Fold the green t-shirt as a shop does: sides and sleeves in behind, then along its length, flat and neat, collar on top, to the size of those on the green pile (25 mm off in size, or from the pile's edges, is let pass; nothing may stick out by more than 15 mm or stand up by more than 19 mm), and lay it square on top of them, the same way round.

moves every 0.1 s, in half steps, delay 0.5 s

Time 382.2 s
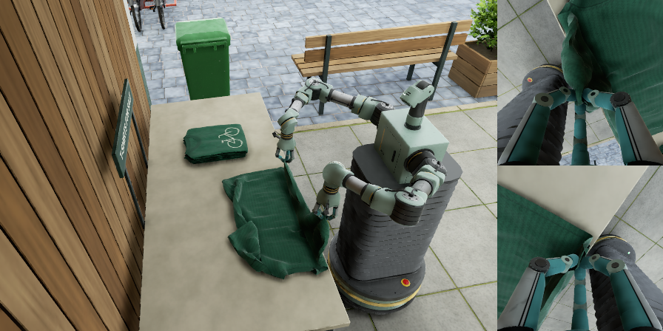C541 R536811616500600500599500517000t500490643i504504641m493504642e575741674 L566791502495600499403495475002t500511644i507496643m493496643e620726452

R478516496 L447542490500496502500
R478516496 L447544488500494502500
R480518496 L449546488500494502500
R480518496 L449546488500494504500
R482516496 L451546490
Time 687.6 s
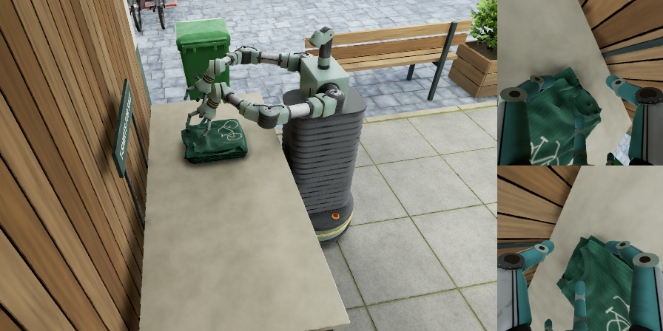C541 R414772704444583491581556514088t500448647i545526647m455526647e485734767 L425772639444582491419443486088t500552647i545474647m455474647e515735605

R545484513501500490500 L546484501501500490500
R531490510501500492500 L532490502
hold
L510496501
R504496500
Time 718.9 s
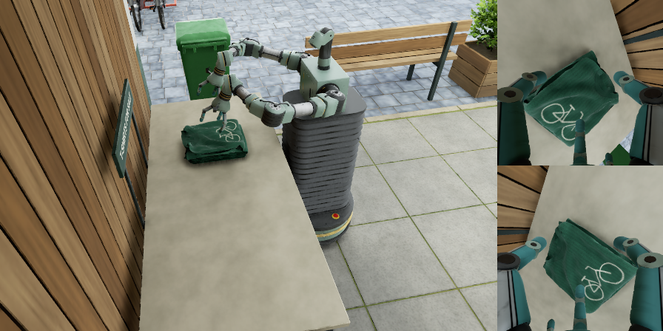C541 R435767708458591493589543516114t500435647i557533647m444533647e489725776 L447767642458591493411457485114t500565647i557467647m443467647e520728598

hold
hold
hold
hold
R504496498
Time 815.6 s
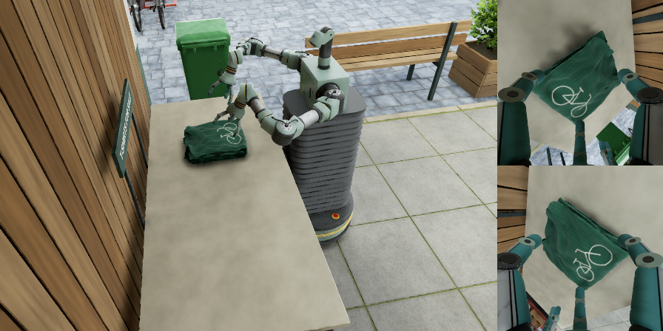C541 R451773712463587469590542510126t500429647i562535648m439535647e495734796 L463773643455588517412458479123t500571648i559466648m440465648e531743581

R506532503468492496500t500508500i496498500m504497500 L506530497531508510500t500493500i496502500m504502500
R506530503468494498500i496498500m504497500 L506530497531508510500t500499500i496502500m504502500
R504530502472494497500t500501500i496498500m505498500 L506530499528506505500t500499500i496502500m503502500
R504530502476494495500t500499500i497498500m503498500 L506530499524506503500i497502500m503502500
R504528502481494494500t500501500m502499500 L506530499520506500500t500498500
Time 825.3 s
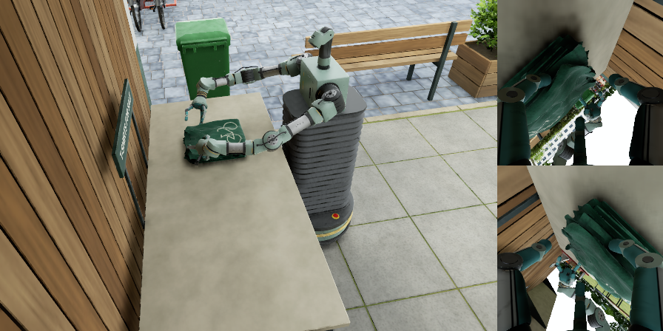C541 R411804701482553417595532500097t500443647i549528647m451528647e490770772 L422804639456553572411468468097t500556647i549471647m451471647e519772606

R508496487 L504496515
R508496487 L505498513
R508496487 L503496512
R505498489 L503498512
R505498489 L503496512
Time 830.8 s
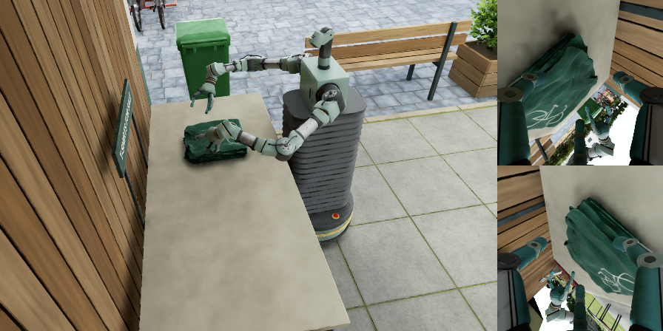C541 R423788712470567432591541500112t500436647i555532647m445532647e496761794 L437788633449567554414459470111t500564647i555468647m445468647e532768585

R544464503530506501500i503502500m497502500 L543462513471494493500m497498500
R544462501532506500500t500496500i504502500m496502500 L541462515471494489500t500504500i503498500m496498500
R544462499534506500500t500497500 L540462517469494486500i503498500
R542462499532506500500t500496500i504502500m496502500 L538464518471494487500t500504500i504498500m496498500
R541464497532506500500t500497500 L538464520471494489500
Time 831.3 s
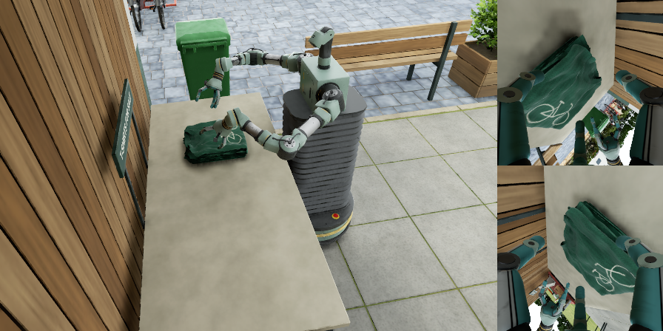C541 R431782713462574444588547502120t500432647i559534647m441534647e498753800 L445782635446574540416453472120t500568647i559466647m441466647e536761580

R539464496530506499500t500496500i504502500m497502500 L534464520471494489500t500504500i503498500m497498500
R537466494530506499500t500497500m498501500 L532466522473494489500i503498500m497498500
R535468494528506499500t500496500i503502500m497502500 L530468521475494489500t500504500i503498500m497498500
R535470492526506499500t500497500i502502500m497502500 L530470521477494489500t500503500i503499500m497498500
R533472492524506499500t500497500i502502500 L528472519477494491500t500503500i502499500
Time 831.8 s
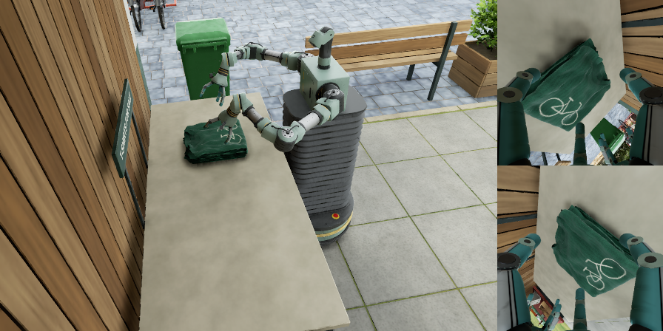C541 R439775714460584462589546508132t500426647i564537647m436537647e496742798 L453775637450584522414455478132t500574647i564463647m436463647e533750580

R529474491522506498500t500497500i502501500m498501500 L524474519479496492500t500503500i502499500m498499500
R525476493520504498500 L522476517481496494500
R523480495516504498500 L519480514485496494500
R516484498512502499500 L513486510
L509490507494498497500
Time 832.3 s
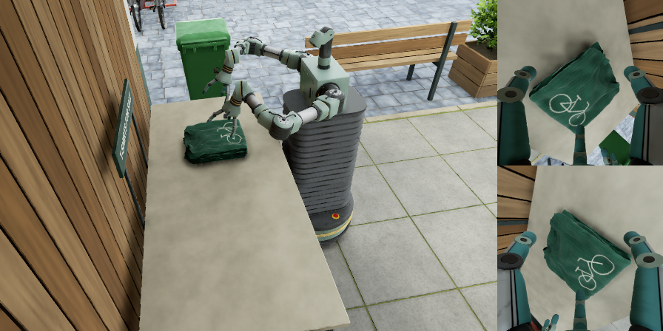C541 R446770713459589481589543513142t500420647i569540647m431540647e493730791 L458770641456590505411457482142t500580647i569460647m431460647e528737585

hold
hold
L502498500
hold
hold
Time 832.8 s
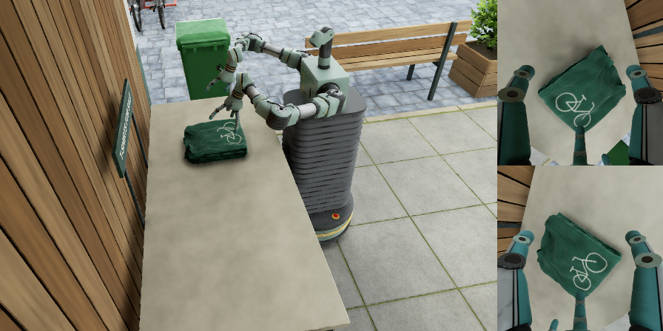C541 R450766712460591492590541515142t500418647i571541647m429541647e493721784 L462766643459591494410459484142t500583647i571459647m429459647e525727590

hold
R502498498
L500498498
hold
R502498500
L502498500
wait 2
R511492507 L512492497
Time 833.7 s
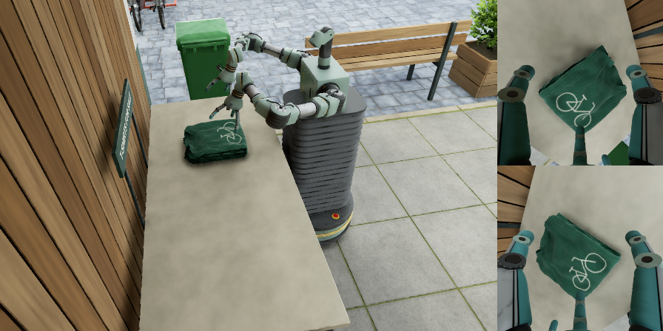C541 R450766712460591493590541516142t500418647i571541647m429541647e493720784 L462766644460591493410459484142t500583647i571459647m429459647e525726591

R521486512 L523486495
R530478521 L535478490
R537474526 L546474487
R543470531 L552470486
R549468534 L558468484
R552466536 L560466483
R554464538 L565464481
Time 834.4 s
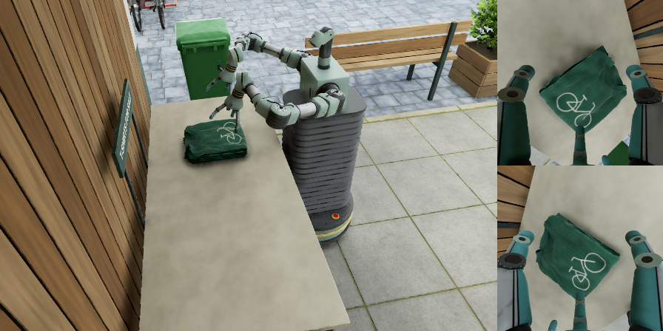C541 R451765713460591493590541516142t500418647i571541647m429541647e493720785 L463766643460591493410459484142t500583647i571459647m429459647e526726590

R556462539 L567464481
R556462541 L567462481
R554464538 L565464481
R552466538 L562464483
R551468534 L558468482
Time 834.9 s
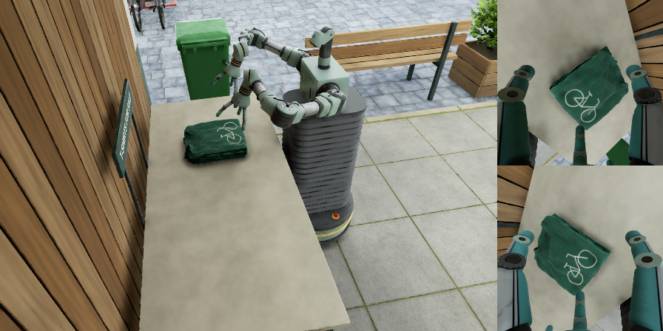C541 R459760719460591493590541516142t500418647i571541647m429541647e497715791 L472760640460591493410459484142t500582647i571459647m429459647e531721585

R547470531 L554470486
R541472529 L548472487
R534478524 L540476488
R522484517 L529484493
hold
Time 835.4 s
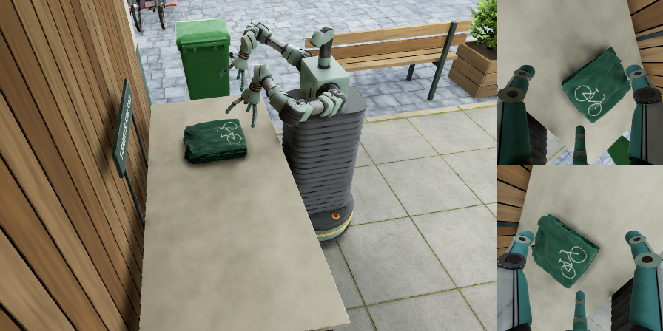C541 R469754726459591493590541516142t500418647i571541647m429541647e504710799 L485754636459591493410459484142t500582647i571459647m429459647e540714580

hold
hold
hold
hold
hold
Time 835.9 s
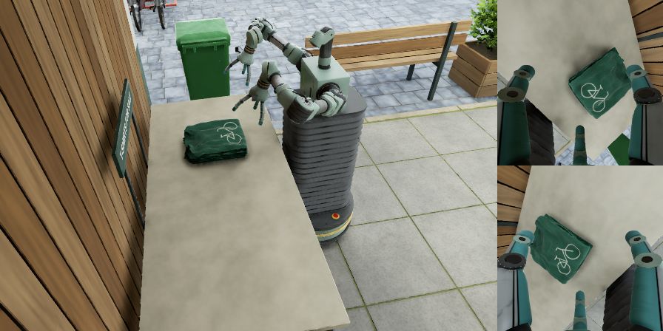C541 R477749732459591493590541516142t500418647i571541647m429541647e510707804 L493749634460591493410459484142t500582647i571459647m429459647e547710576

R504498500
hold
hold
hold
hold
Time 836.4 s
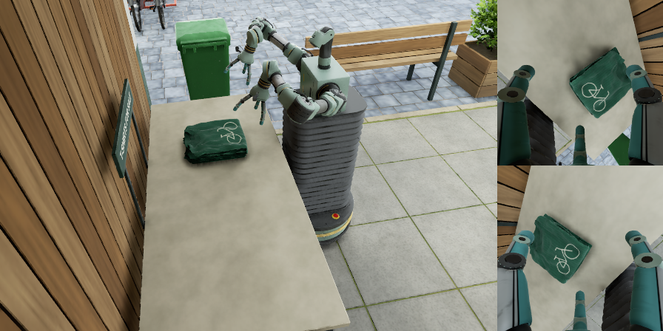C541 R477749732460591493590541516142t500418647i571541647m429541647e510707805 L494749634460591493410459484142t500582647i571459647m429459647e547710576

hold
hold
hold
hold
hold
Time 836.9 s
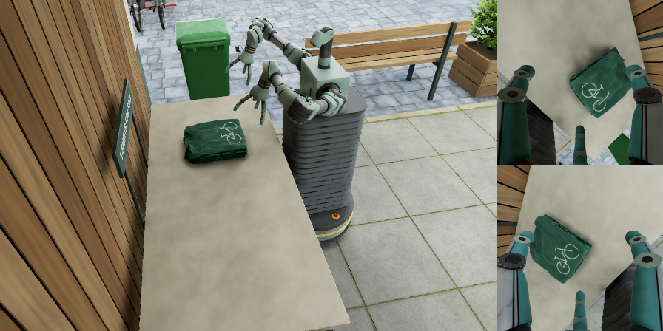C541 R477749732460591493590541516142t500418647i571541647m429541647e510707805 L494749634460591493410459484142t500582647i571459647m429459647e547710576

done
